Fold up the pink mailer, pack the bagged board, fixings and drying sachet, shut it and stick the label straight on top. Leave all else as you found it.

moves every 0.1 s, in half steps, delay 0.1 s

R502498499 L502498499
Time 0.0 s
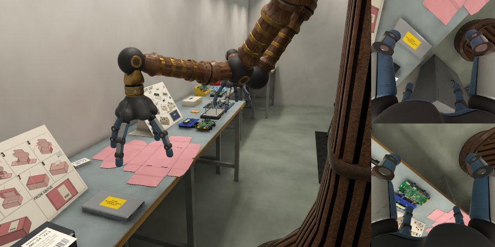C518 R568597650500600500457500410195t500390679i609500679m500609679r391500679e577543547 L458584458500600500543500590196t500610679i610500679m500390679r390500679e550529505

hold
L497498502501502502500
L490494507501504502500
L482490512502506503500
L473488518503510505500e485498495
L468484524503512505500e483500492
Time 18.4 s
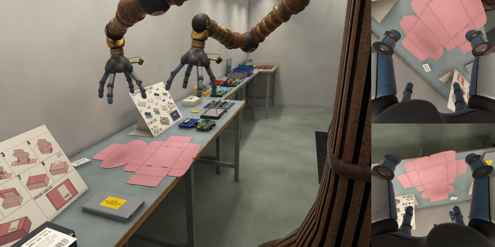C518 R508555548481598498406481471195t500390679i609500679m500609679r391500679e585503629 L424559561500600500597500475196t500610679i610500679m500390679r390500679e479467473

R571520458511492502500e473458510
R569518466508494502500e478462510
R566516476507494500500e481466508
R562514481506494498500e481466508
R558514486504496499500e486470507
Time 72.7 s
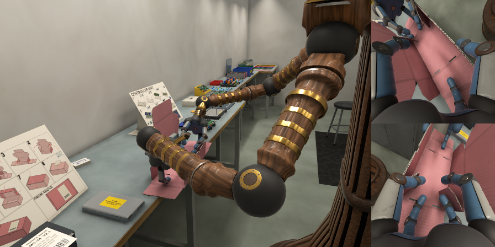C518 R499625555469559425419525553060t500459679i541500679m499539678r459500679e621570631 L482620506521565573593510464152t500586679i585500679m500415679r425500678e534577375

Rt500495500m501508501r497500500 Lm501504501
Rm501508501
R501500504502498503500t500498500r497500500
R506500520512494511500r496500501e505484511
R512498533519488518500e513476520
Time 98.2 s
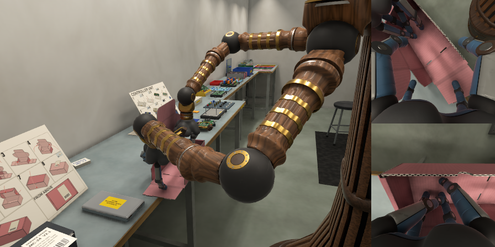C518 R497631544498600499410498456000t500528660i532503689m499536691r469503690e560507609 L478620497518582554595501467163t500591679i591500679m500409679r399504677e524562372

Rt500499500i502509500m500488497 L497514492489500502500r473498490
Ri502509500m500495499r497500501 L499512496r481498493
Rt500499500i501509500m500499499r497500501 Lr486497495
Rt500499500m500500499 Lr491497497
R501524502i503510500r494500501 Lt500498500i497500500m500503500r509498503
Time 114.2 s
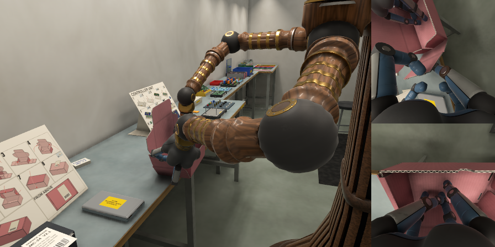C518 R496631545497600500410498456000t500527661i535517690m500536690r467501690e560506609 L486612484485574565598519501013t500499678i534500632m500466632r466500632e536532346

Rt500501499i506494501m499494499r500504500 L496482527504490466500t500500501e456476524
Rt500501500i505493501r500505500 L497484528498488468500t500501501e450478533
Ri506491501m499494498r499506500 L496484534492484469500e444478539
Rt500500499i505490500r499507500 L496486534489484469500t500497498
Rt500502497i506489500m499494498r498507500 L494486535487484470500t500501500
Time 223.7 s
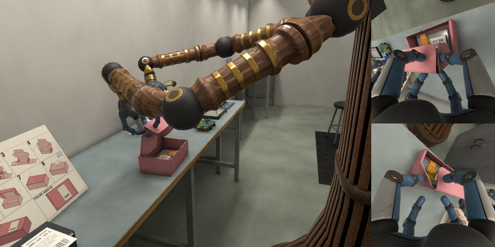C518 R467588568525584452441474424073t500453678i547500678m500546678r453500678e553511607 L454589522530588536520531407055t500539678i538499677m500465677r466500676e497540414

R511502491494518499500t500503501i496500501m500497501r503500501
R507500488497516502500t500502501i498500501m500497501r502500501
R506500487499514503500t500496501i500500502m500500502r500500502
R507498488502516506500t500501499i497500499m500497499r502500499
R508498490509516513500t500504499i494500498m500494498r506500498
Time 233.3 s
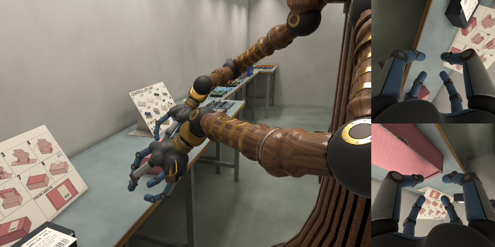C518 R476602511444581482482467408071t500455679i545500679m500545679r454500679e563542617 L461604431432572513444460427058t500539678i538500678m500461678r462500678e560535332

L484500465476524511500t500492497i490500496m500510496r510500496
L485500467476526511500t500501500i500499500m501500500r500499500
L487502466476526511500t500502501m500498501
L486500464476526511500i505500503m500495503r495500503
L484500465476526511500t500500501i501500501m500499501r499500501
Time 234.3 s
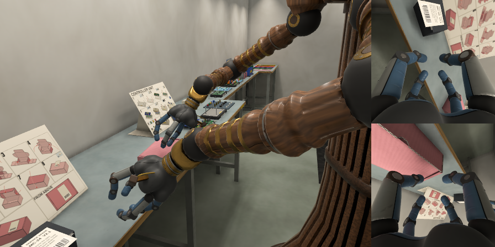C518 R476602511444581482482467408071t500455679i545500679m500545679r454500679e563542617 L451605412425564517434427484050t500535678i534500678m500466678r466500678e557511324

L485500467478524510500t500493498i491500497m500509497r510500497
L487500466477526508500t500499500i499500500m500501500r501500500
L485500467475526509500t500496499i494500498m500505498r505500498
L484500465476526511500t500504502i505500503m500495503r494500503
L485500467476526511500m500495502
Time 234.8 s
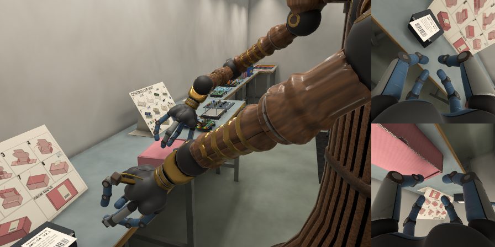C518 R476602511444581482482467408071t500455679i545500679m500545679r454500679e563542617 L446606402424561522443421521040t500531677i528500676m500471676r472500676e555500322

L486500464476526511500t500499500i500500501m500500501r500500501
L485500467476526511500t500501501i501500501m500498501r499500501
L484498465476526511500t500497499i496500498m500504499r505500498
L484500465476524511500t500500501i501500501m500500501r499500501
L484500465476524511500t500497498i495500498m500504498r505500498
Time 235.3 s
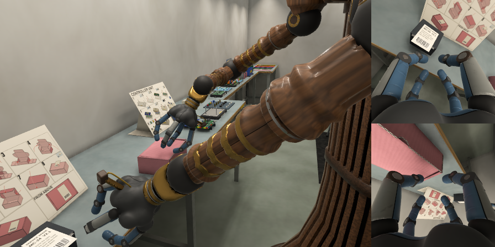C518 R476602511444581482482467408071t500455679i545500679m500545679r454500679e563542617 L442606393424559527459423549044t500532679i531500678m500469678r469500678e556497322

L485500467476526511500t500499501i501500501m500500501r499500501
L485498467476526511500t500497499i496500498m500505498r505500498
L485500467476526511500t500500501i501500501m500499501r499500501
L484500465476526511500t500498499i496500499m500503499r504500499
L486498468478524510500t500494497i491500496m500508496r509500496
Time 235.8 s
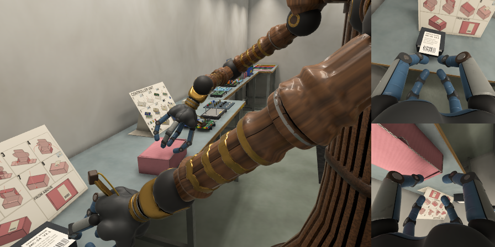C518 R476602511444581482482467408071t500455679i545500679m500545679r454500679e563542617 L436607382425558533484436575038t500529678i528500678m500472678r472500678e559499320

L492498481487514506500t500500501i502500501m500499501r498500501
hold
Lt500504502
hold
hold
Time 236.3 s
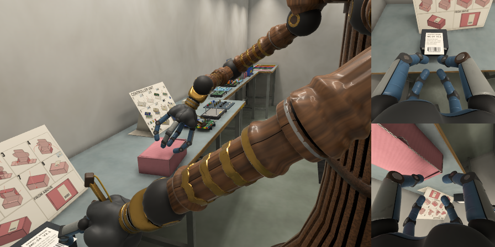C518 R476602511444581482482467408071t500455679i545500679m500545679r454500679e563542617 L435607378426558535493442581038t500529679i529500678m500471678r471500679e561500319

hold
L502496503
L501494504
hold
hold
hold
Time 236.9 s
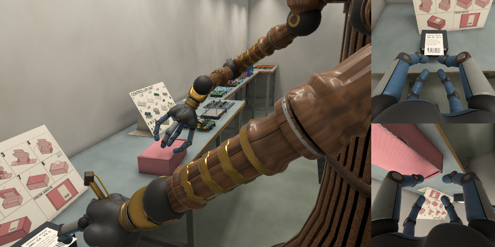C518 R476602511444581482482467407071t500455679i545500679m500545679r454500679e563542617 L434607379426558535493442581039t500530679i530500679m500471678r471500679e560500320

L486522512502500506500
L470546520504500509500
L463552524504500509500
L462544523504500509500
L467528522
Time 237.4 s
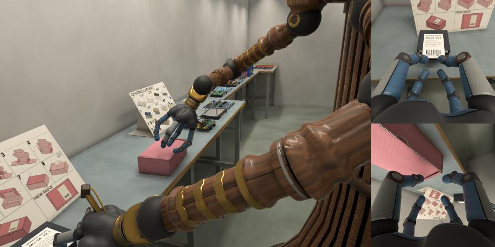C518 R476602511444581482482467407071t500455679i545500679m500545679r454500679e563542617 L426617383423552537498439579039t500530679i530500679m500471678r471500679e562522325

L470512520501500504500
L469502518
L472504519500500500500
L483498511
hold
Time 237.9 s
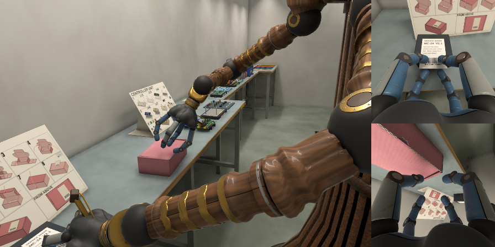C518 R476602511444581482482467408071t500455679i545500679m500545679r454500679e563542617 L418619388422550538499439579039t500530679i530500679m500471678r471500679e556528330

L503498501
hold
Lt500498500i498500500m500502500r503500500
Lt500495500i496500500m500504500r505500500
Li495500500
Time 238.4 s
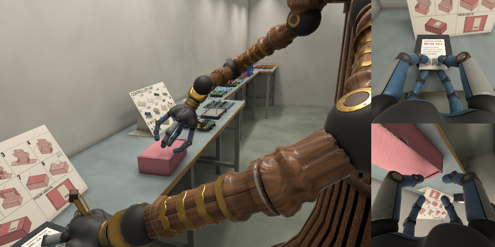C518 R476602511444581482482467407071t500455679i545500679m500545679r454500679e563542617 L418619387422550537499439579036t500528679i529500679m500472679r473500679e556528330

Lt500495500i495500500m500504500r505500500
Lt500495500i495500500m500504500r505500500
Li495500500m500504500r505500500
Lt500495500i495500500m500505500r505500500
Lt500495500i495500500m500505500r505500500
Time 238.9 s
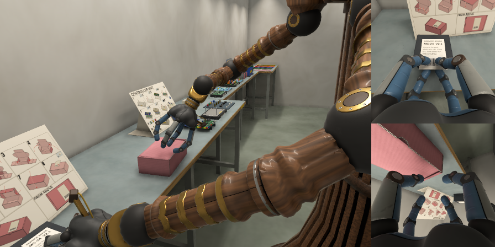C518 R476602511444581482482467407071t500455679i545500679m500545679r454500679e563542617 L418619388422550537498439579023t500520679i521500679m500478679r480500679e556528330

Lt500495500i495500500m500505500r505500500
Lt500495500i497500500m500505500r506500500
Lt500495500i500500499m500505500r506500500
Lt500501500m500505500r506500499
Lt500501500m500505500r506500500
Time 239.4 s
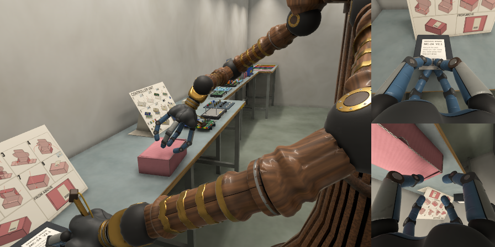C518 R476602511444581482482467408071t500455679i545500679m500545679r454500679e563542617 L418619388422550538499439579011t500515680i518500679m500484679r486500680e556528330

L501498502t500501499m500506499r501500499
Lm500506500
Lm500507499
Lt500498499i498500499m500504498r505500498
Lt500494497i493500496m500509494r511500495
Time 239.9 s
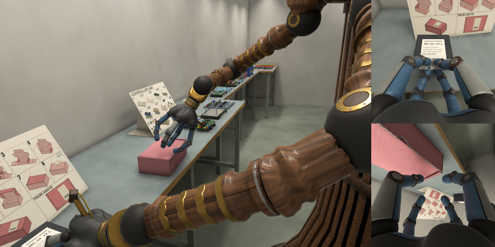C518 R476602511444581482482467407071t500455679i545500679m500545679r454500679e563542617 L418619387422550537498439579008t500517679i519500678m500489681r487500679e556528330

Lt500490495i487500493m500514490r516500491
Lt500493497i491499496m499511493r512500494
Lt500492495m499512492r512499493
Lt500491496i493497497m499513492r513499493
Lt500491494i492497495m499515490r515499491
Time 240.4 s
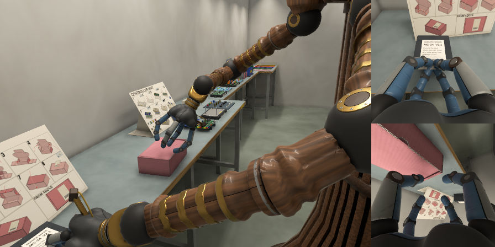C518 R476602511444581482482467408071t500455679i545500679m500545679r454500679e563542617 L418619388422550538499439579005t500515678i515502677m501490679r490500678e557528330

Lt500491495
Li492497496
L504500499500500500500i492496496m498515491
L509494499504500509500
L514484496509502518500
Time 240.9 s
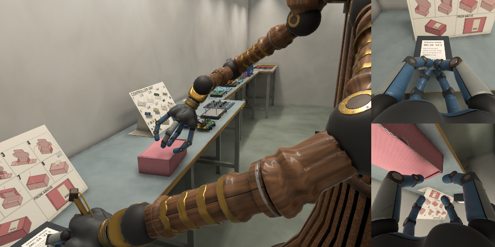C518 R476602511444581482482467408071t500455679i545500679m500545679r454500679e563542617 L418618388421549538500438578005t500514678i515502676m502490678r491500678e557529330

L519470490509502521500
L523456487510500522500i495497497m496515491r514500492e580590524
L524450489510498522500i494497497m498514491e576584529
L528448488510500522500e575580534
L533448485509500521500e573574538
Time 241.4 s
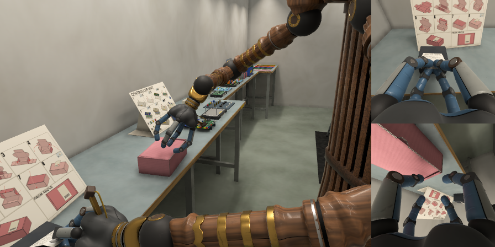C518 R476602511444581482482467408071t500455679i545500679m500545679r454500679e563542617 L424607385414528542513432572003t500513677i514501676m502490678r491500678e583556335

L532448483510500519500e564564539
L521466488506500513500e536542529
hold
L502496503t500494497i497496498m497512493r512500493
L502498503t500496498i499496500m497510495r510501494
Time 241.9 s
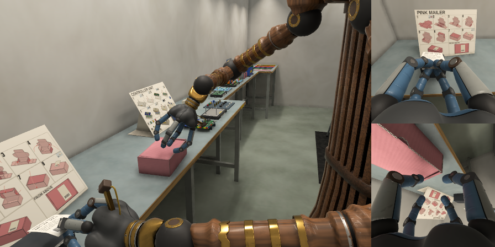C518 R476602511444581482482467408071t500455679i545500679m500545679r454500679e563542617 L428600382412518543519431569003t500513677i514501676m502490678r491500678e592564340

R506498508 L506498508
R524492539502500492500 L516498542
R543486572505500482500 L530498581500498500500
R550484590507502481500 L533496598
R551486591506502479500 L535496599499498498500
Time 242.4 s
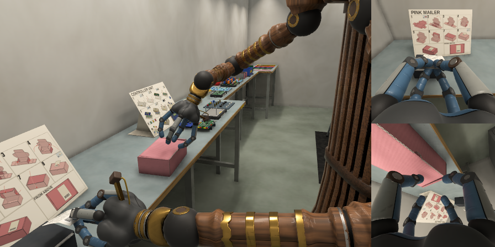C518 R482601521450585485479471407071t500455679i545500679m500545679r454500679e566537622 L432600394411518542519430569004t500513678i514501677m502490679r491500678e593563339

R550486590506502479500e539438551 L533498598499498498500
R550486590506500479500 L533500598i499496499r511501493
R550488590507500478500 L532500596499498498500e462484497
R550486590507502478500 L534498595e458488501
R551484588505502478500 L535498597
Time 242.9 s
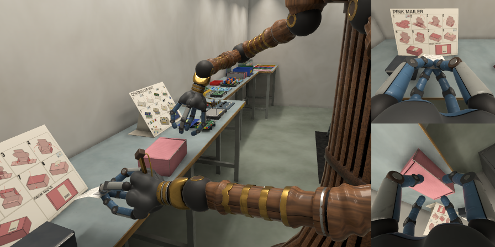C518 R498597548468594491473482406071t500455679i545500679m500545679r454500679e582519638 L442600424410520540516431570004t500513678i515501676m502490679r491500678e585556335

R551486588505500478500 L532498596500498500500
R550486590507500478500 L532500596
R550486590507502478500 L534500595499498498500r512502493
R551486588507502478500 L534498595501498497500e462522540
R550486587506500479500 L534498595e467532548
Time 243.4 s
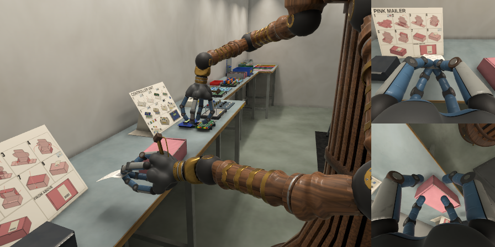C518 R512594573487599496469492405071t500455679i545500679m500545679r454500679e596505646 L451600450410521538514431571004t500513678i515501676m502490679r491500678e574559342

R550486587506500479500 L534498595500498500500e469534554
R547488582506502479500 L533498593e469536559
R528492549506502487500 L534498595499498498500e473538564
R510496515 L534500595e476540569
L533500593500498500500e479540574
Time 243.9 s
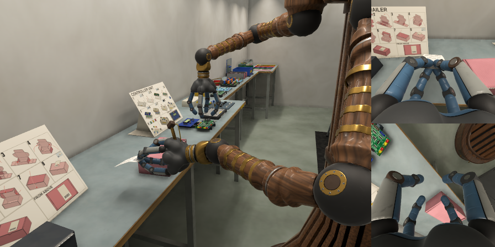C518 R521592590500600500468500405071t500454679i545500679m500545679r454500679e603496649 L460600477409522536512431571004t500513678i515501676m502490679r491500678e567569358

L532500592500496500500e484542578
L533498593e489540581
L536496594500498500500m498511494r513502492e494540585
L536498594e498538588
L535500592502498499500e502536590
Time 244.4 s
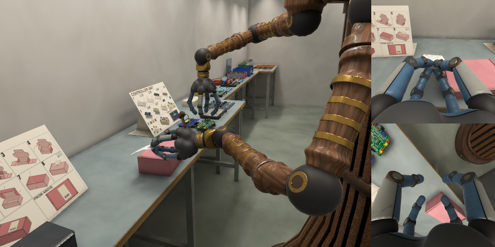C518 R521592590500600500468500405071t500454679i545500679m500545679r454500679e603496649 L468600504409523534510431572004t500513678i515501676m503490679r491500678e564580381

L535498592502498499500e504532593
L535498592500498500500t499495497i497496499m497512492r515502491e508528595
L533498591500498500500t499494496i496496498m497513491r516502489e508524593
L531498587i495496498m497514491r517502489e517524592
L529498577500500500500e519518583
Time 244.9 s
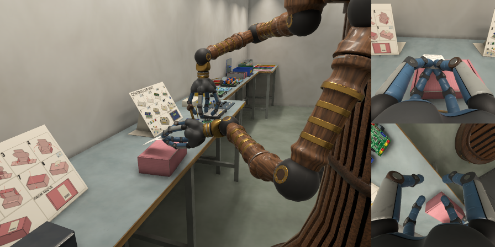C518 R521592590500600500468500405071t500454679i545500679m500545679r454500679e603496649 L477600530408524532507431572003t500513677i514501676m503490678r492501677e567588407

L526498569500500500500i496496498
L522496559
L514496536
L505496511500500500500t500495498i498496499m497512493r515502491
Lt500496498i499497499m497510494r513501492
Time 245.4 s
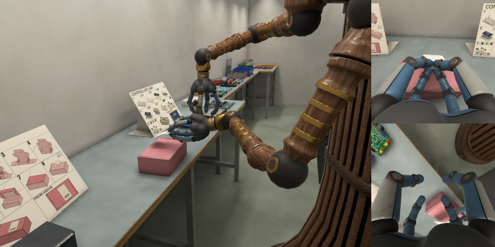C518 R521592590500600500468500405071t500454679i545500679m500545679r454500679e602496649 L481601543408525531506432573003t500513677i514501676m503490678r492501677e566588419

Li500497500m497509495r512501493
Li499497500
hold
L501498494
L500500493
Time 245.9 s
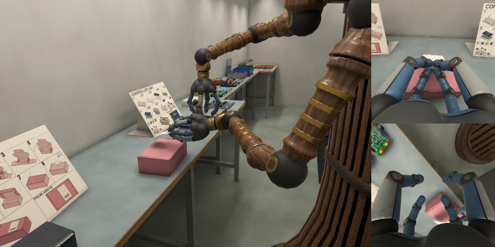C518 R521592590500600500468500405071t500454679i545500679m500545679r454500679e603496649 L481600543408525531506432573004t500513677i515501677m503490678r491500678e566588419

hold
hold
hold
L501514497501500497500
L497530495498498494500
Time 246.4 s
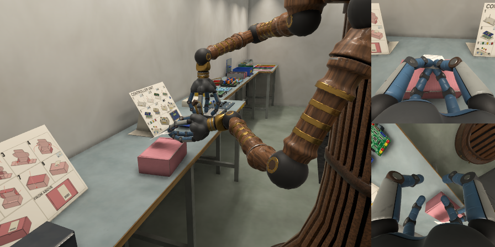C518 R521592590500600500468500405071t500454679i545500679m500545679r454500679e603496649 L481601542408525531506432573004t500513677i515501677m503490678r491500678e566588418

L494536494497498492500
L495532496497500492500
L499520496498500494500
hold
hold
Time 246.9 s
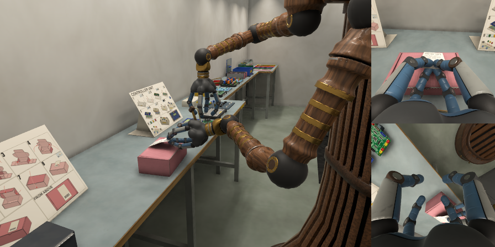C518 R521592590500600500468500405071t500454679i545500679m500545679r454500679e603496649 L480609542410531530501433574004t500513677i515501677m503490678r491500678e567588419

R499498496500498500500t500502500i498500500m500498500r502500500
R482496483500492500500t500505499i494500498m500493498r507500498 L501498497t500497498
R462494472500486500500t500502500i499500500m500498500r502500500
R454492466501484502500t500502499i497500499m500497499r503500499
R454492466501484502500t500507498i490500497m500490497r510500497e441494486
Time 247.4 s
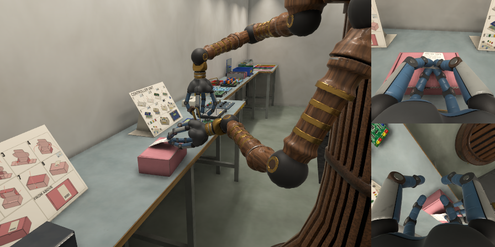C518 R515591586500600500475500403064t500458678i542500678m500542678r458500678e597496648 L479609542410531530501433574004t500514677i515501677m503490678r491500678e567588419

R456492467501482502500t500504501i497500501m500497501r503500501
R456492467501482502500t500502501m500498501r502500501
R455492465500484500500t500501501i500500502m500500502r500500502
R455494465500484500500t500503499i496500499m500496499r504500499
R456496467501482502500t500509497i486500495m500486495r513500495
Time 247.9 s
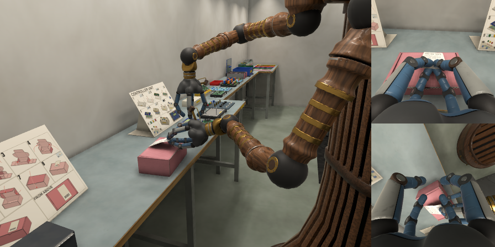C518 R501590576500600501493501400054t500463678i537500678m500536679r463500678e577496642 L480609542410531530501433574004t500514677i515501677m502490678r491500678e567588419

R456500467499482503500t500503500i497500500m500496500r503500500
R456502467499484503500t500502502i499500502m500498502r501500502
R457504468501484502500t500500502i501500503m500501503r498500503e449502474
R459506467501484502500t500503501i498500501m500498501r502500501e447500470
R459508467501484502500t500505500i495500500m500495500r505500500
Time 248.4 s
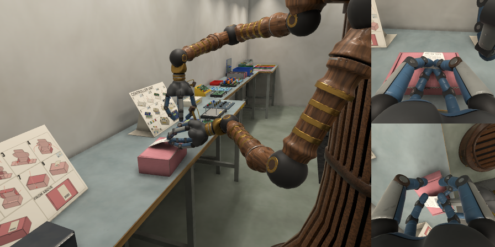C518 R488591567499600501510501400043t500468679i531500679m500530679r468500679e564496635 L479609542410531530501433574004t500514677i515501677m502490678r491500678e567588419

R457512468501482502500t500505500i495500500
R457514468501482502500t500505500i495500500m500495500r505500500
R459516467499484503500t500505500i495500500m500496500r505500500
R459518467499484503500t500505500i495500500m500495500r505500500
R460520469501484502500t500505500i495500500m500496500r505500500
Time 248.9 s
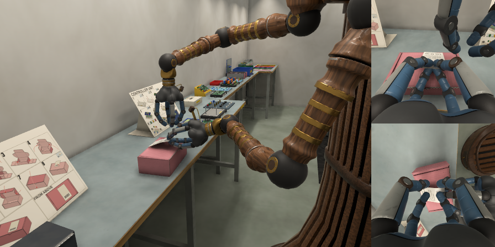C518 R476596559498600501526501403029t500476679i524500679m500524679r475500679e552500626 L479609542410531530501433574004t500514677i515501677m502490678r491500678e567588419

R460520469501482502500t500504499i495500498m500495498r505500498
R459520467502482503500t500510495i486500493m500486493r514500493e457510461
R459520467502484503500t500504500i496500500m500495500r504500500e460508462
R459518470499484503500t500503501e462514460
R462518472499484503500i502500504m500502504r498500504
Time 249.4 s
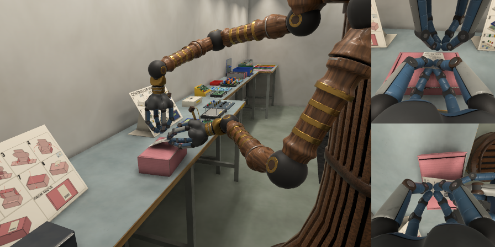C518 R464602550497600501541502409013t500483678i516500678m500516678r483500677e541503616 L479609542410531530501433574004t500514677i515501677m502490678r491500678e567588419

R478510481t500501500i499500500m500499500r501500500
Rt500508496i488500494m500488494r512500494
Rt500500501i499500500m500499500r501500500
R503496501500500500500t500499501m500502501
R502498499
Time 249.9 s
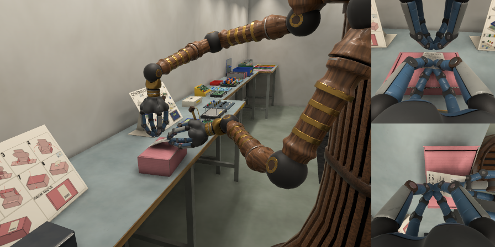C518 R461604548497600501545502411007t500486678i513500677m500513677r486500677e539504613 L480609542410531530501433574004t500514677i515501677m502490678r491500678e567588419

hold
hold
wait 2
R502496496
hold
hold
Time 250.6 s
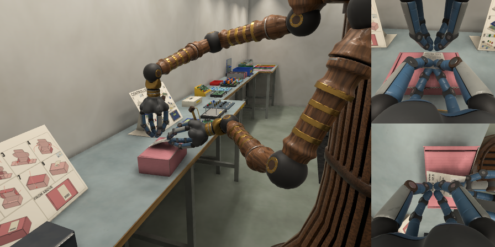C518 R460604548497600501545502411012t500484679i515500679m500516679r484500679e539504613 L479609542410531530501433574004t500514677i515501677m502490678r491500678e567588419

hold
R503512498 L508496497500498500500
R506524498 L513494498500496500500
R508528497 L513496498
R508528497 L512500497
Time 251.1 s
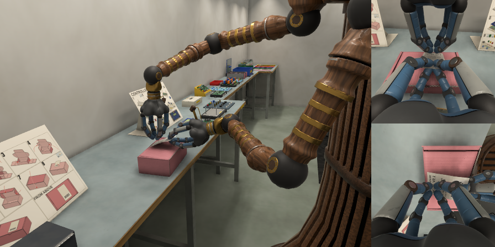C518 R461608548497600501545502411012t500484679i515500679m500516679r484500679e539507613 L481609542409531528500433574004t500514677i515501677m502490678r491501678e567589420

R508522494 L507502496
R507516496
R507514496
R506514498e497506495
R505514497
